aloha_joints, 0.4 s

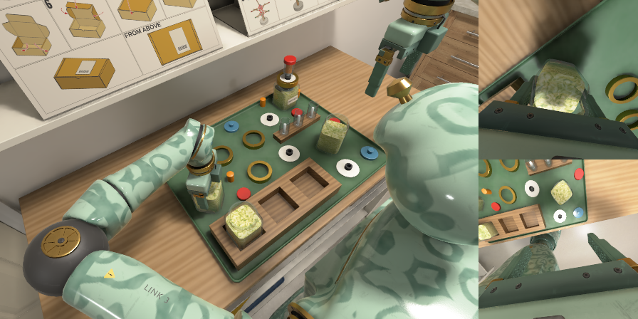R joints 149 57 -88 116 -107 151 -173, 324 -254 335, 0 0 -100, 0 -100 0, 110. L joints 118 32 -110 105 -106 91 -95, 486 136 63, 0 1 -100, 69 -72 0, 76. Torso joints 264. Base. Camera 135 260 662, 51 -34 -79, -59 -80 -4
[2.055, 0.567, -1.919, 1.830, -1.849, 1.596, -1.656, 0.69, 2.595, 0.991, -1.529, 2.026, -1.870, 2.631, -3.011, 1.00, 0.264, 0.000, 0.000, 0.000]

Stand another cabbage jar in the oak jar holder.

[2.101, 0.514, -1.868, 1.811, -1.811, 1.661, -1.537, 0.60, 2.596, 0.993, -1.528, 2.027, -1.869, 2.632, -3.011, 1.00, 0.264, 0.000, 0.000, 0.000]
